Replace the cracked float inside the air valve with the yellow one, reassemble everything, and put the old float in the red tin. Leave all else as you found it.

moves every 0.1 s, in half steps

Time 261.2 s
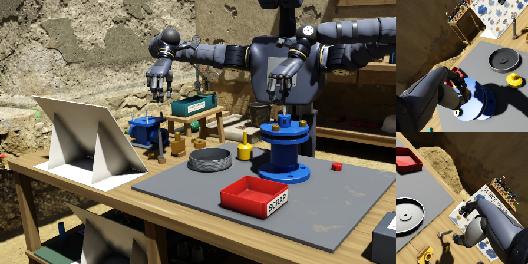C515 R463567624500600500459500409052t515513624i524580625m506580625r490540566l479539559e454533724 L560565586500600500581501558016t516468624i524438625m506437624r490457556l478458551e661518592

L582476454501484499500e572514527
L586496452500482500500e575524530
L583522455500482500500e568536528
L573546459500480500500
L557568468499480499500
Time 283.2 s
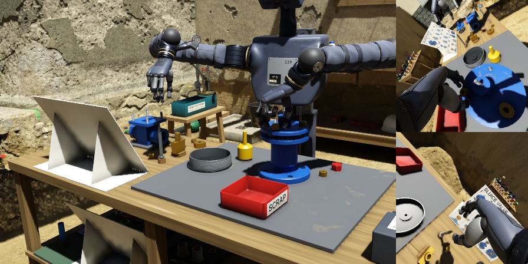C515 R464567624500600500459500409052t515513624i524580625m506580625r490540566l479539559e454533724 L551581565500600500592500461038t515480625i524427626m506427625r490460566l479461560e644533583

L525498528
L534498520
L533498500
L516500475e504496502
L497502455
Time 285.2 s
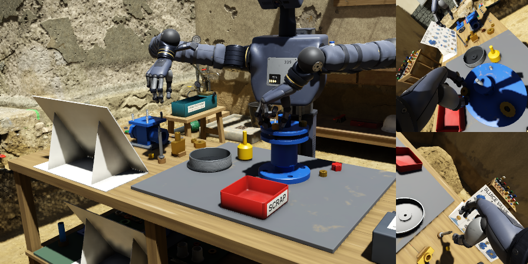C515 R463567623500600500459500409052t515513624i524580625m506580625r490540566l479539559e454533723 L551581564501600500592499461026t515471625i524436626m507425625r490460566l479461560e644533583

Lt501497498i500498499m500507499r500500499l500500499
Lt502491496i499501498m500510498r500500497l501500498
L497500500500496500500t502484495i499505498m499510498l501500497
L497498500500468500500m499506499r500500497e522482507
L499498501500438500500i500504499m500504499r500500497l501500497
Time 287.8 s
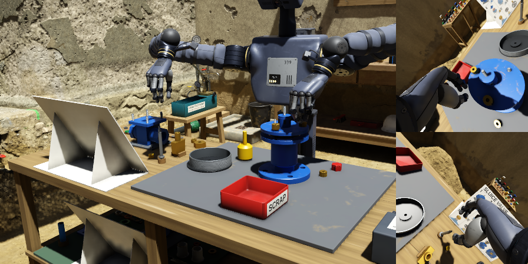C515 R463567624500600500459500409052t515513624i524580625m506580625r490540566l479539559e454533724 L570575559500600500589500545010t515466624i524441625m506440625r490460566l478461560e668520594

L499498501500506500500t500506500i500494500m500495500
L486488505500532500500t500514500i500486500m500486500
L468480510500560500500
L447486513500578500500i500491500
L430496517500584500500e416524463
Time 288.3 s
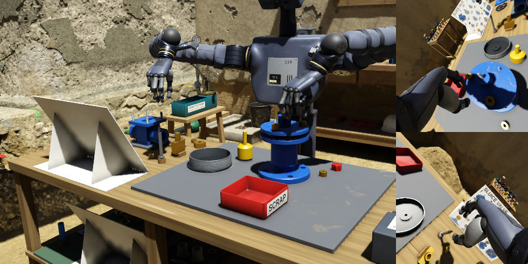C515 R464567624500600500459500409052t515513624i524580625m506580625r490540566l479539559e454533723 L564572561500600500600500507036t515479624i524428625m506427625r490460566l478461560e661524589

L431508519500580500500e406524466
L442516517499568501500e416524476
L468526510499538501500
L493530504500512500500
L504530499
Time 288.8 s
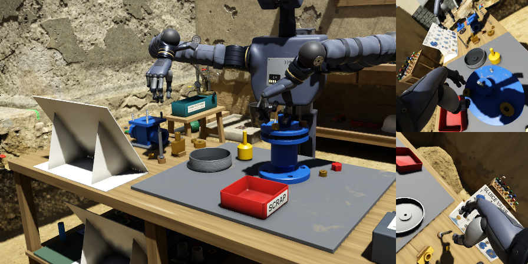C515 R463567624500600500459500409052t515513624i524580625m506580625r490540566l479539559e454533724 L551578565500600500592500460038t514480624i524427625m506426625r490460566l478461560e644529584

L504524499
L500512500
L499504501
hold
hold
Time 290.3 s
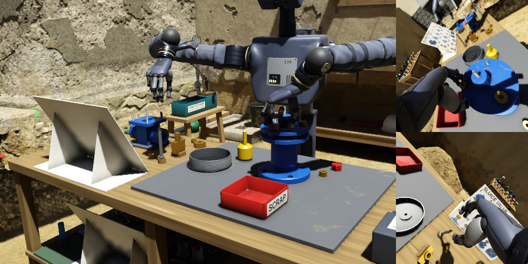C515 R463567625500600500459500409052t515513624i524580625m506580625r490540566l479539559e454533724 L554580560500600500591501459044t515480624i527417626m506425626r490460566l478461560e645532583

L472504501i496511499m500504499
L492500548i498507499m500499500
L519496572i500501500e545488508
L534496550e550486511
L536500511e532498506
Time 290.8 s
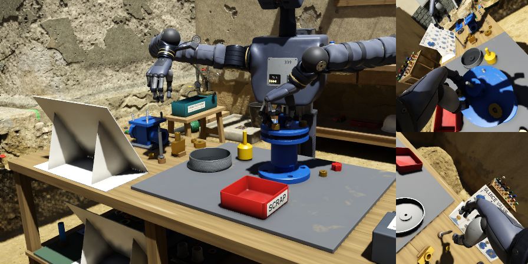C515 R464567624500600500459500409052t515513624i524580625m506580625r490540566l479539559e454533723 L555581569500600500592500461038t515480624i523428625m506427625r490460566l478461560e650530584

L517502477e508506500
L494502463e482508495
L470498473e465500494
L456498483t500496500i500504500m497506499
L469502495t500488500i500512500m499501499
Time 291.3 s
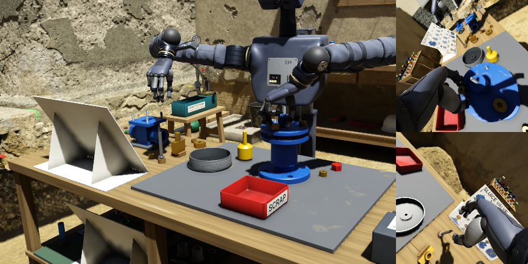C515 R464567624500600500459500409052t515513624i524580625m506580625r490540566l479539559e454533724 L552580565500600500592500460038t515479624i524428625m506426625r490460566l478461560e646531584

Li500512500
Lt500490500i500505500
Lt501501500i500501500m500501500
L499500501t502496498i499503498m500505499r500500499l500500499
Lt502489496i499507498m500508498r500500497l501500497
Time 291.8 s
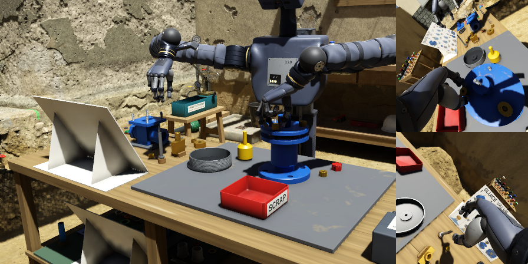C515 R464567624500600500459500409052t515513624i524580625m506580625r490540566l479539559e454533723 L551580565500600500592500461025t514471624i524437625m506425625r490460566l478461560e645531583

Lt502484495i499508497m500508498
L500498500500508500500t501486496i499506498m500505499r500500497l501499497
L499498501500544500500t502486496i499507498r500500497l501499497
L497498500500584500500e418520490
L496498501500604500500t502486496i499510497m500502500r500500497l500500498
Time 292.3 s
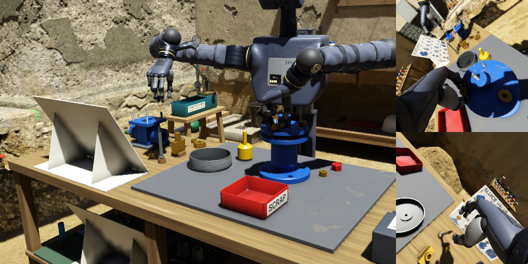C515 R464567624500600500459500409052t515513624i524580625m506580625r490540566l479539559e454533723 L551580565500600500575500434018t515468623i524437625m506433623r490460561l479460555e636534582

L497498503500594500500i498511497r500500497l500500498
L498498504500526500500m500502500l500500498e469500501
L498498504500452500500t501486496i498511497m500502500r500499497l500499498
L501498501500418500500t501484495
L501498501500412500500e589478506
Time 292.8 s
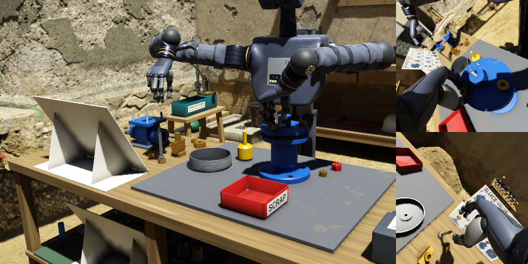C515 R464567624500600500459500409052t515513624i524580625m506580625r490540566l479539559e454533723 L551580565500600500572500430017t513468624i524438625m506436623r490459557l479460552e635534582

L497498503500410500500
L496498501500410500500t505491498i498508498m500499500r500499499l500499499
L496498501501412501500t505489497e550452520
L499498501500416503500t505487496i498510497
L499498501500422500500t504484495m500501499r499498499e510420529
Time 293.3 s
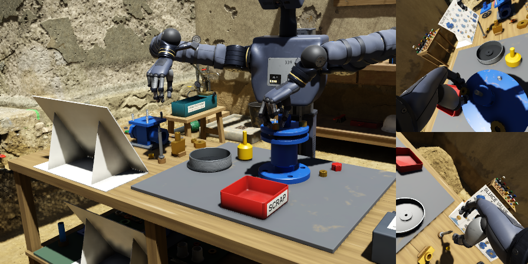C515 R464567624500600500459500409052t515513624i524580625m506580625r490540566l479539559e454533723 L551580565500600500600500505018t514469624i524438626m506435623r490458556l478458551e651523587

L497500500500426500500
L497498500500440500500
L497498500500470500500i498511496
hold
hold
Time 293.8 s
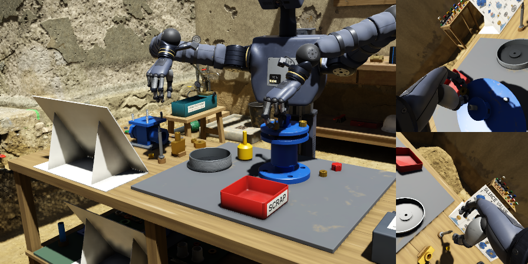C515 R464567624500600500459500409052t515513624i524580625m506580625r490540566l479539559e454533723 L551580565499600501589500545017t513468624i524438626m506436622r490457556l478458551e649510592

hold
L497484500
L503472497e513506499
L532470490e540514502
L565480480
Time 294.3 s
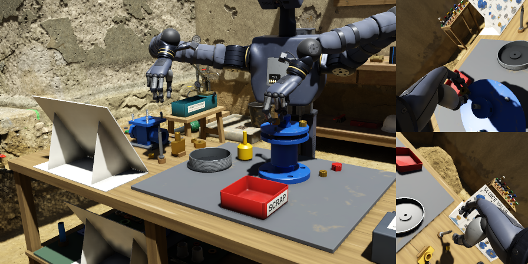C515 R463567624500600500459500409052t515513624i524580625m506580625r490540566l479539559e454533724 L553576564500600500589500545016t514468623i524437626m506436623r490457556l478458551e653511592

L586492474
L594506473500502500500t504487496i498513496e583548512
L589524474e579556513
L579544477e564550515
L559566482
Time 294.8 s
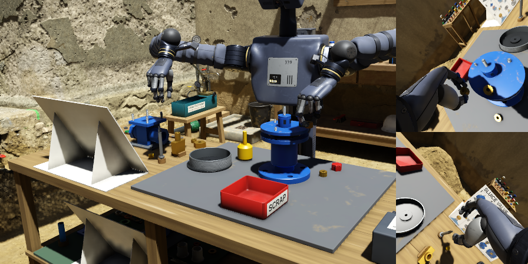C515 R464567624500600500459500409052t515513624i524580625m506580625r490540566l479539559e454533724 L577580557499600500590501544016t514468624i524437626m506436623r490457556l478458551e673523596

L542582487499502499500e528552502
L523592493
L509596498500502500500
L501598499
L500594500e487540485
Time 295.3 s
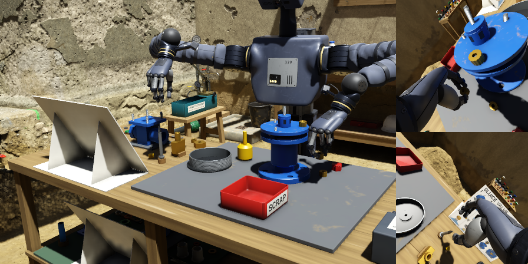C515 R464567624500600500459500409052t515513624i524580625m506580625r490540566l479539559e454533723 L583605555500600500590500543016t514468624i524437626m506436623r490457556l478458551e676534594

L500584500500502500500e489536488
L500570500e488528489
L500548500
L500528500
L501514501
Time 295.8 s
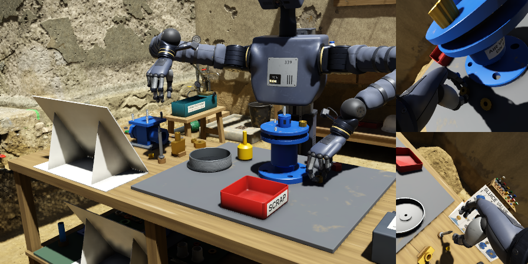C515 R464567624500600500459500409052t515513624i524580625m506580625r490540566l479539559e454533723 L583621555500600500591500542016t514468624i524437626m506436623r490457556l478458551e673541591

Lt505487496m500501500
hold
L500500500
Lt503490497i498510496
Lt501497499i499504499
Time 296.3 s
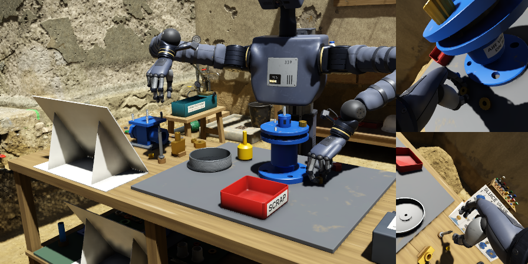C515 R464567624500600500459500409052t515513624i524580625m506580625r490540566l479539559e454533724 L583622555500600500591500542016t515468624i524437626m506436623r490457556l478458551e673542591

Lt500501500i500499500m500499500
Lt500502500i500498500m500497500
Lt500503500i500497500m500496500
Lt500503500i500497500
Li500497500m500501500
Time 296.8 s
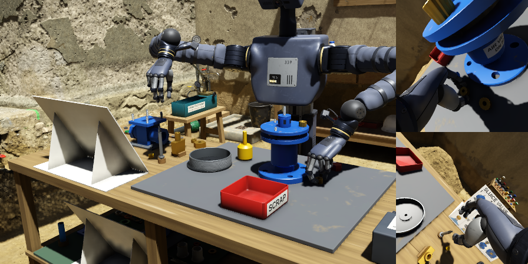C515 R464567624500600500459500409052t515513624i524580625m506580625r490540566l479539559e454533724 L583622555500600500591500542023t515472624i524434626m506433623r490457556l478458551e673542591

Lt500503500i500496499m500501501r500502504l500502504
L500496500t500505501i500495500m500497502r500501503l500501503
L500480500r500502507l501502506
L500460500500496500500t500505500i500496500m500494501r500500504l501501504
L501438501500482500500m500496501r500500504l500500503
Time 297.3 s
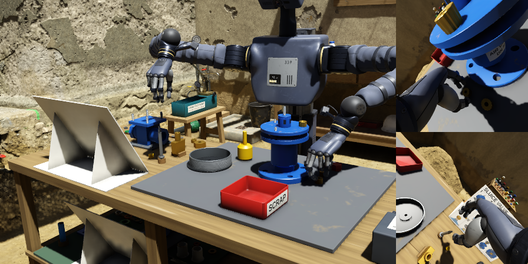C515 R464567624500600500459500409052t515513624i524580625m506580625r490540566l479539559e454533724 L583618555500600500590500543033t515477625i524428626m506430625r490459562l479461556e675540592

L500418503500466500500r500500502l500500502
L497408505500452500500r500500502e505466509
L495404507500444500500e497458505
L494402511500440500500r500500501l501500501
L491404516501436499500r500501501l501500501
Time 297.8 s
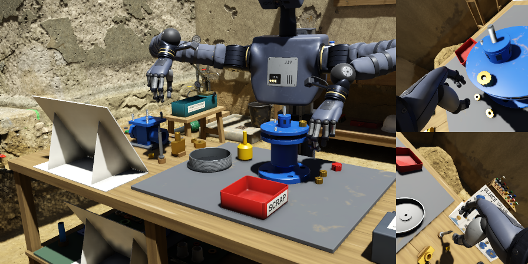C515 R464567624500600500459500409052t515513624i524580625m506580625r490540566l479539559e454533723 L582593557499600499563501578037t515479624i524427625m506427625r490459564l478461559e676531594

L487408525501434499500
L483412532501436499500r500501501e444436491
L473424548501438499500e428430492
L468442561501442499500e418434493
L470486556501448499500
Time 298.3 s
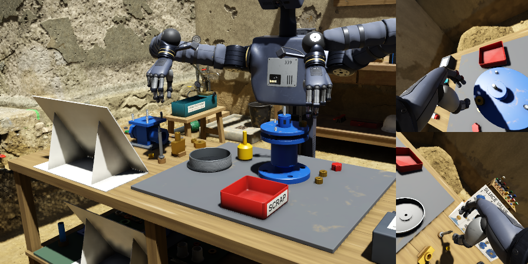C515 R464567624500600500459500409052t515513624i524580625m506580625r490540566l479539559e454533723 L577571567499600499509501600037t515479624i524427625m506427625r490460566l479461559e661515592

L478528544501456499500
L489544523501474499500
L495540507
L500532500
L501526501
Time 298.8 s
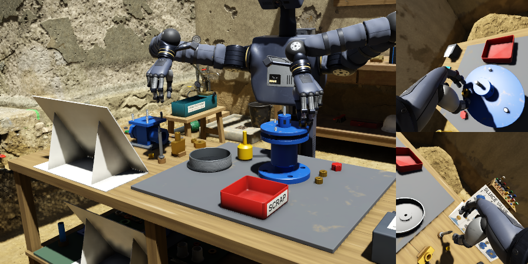C515 R464567624500600500459500409052t515513624i524580625m506580625r490540566l479539559e454533723 L574580573500600500488500599037t515479624i524427625m506427625r490460566l479461559e649515589

L501514501
hold
hold
L500500500
hold
hold
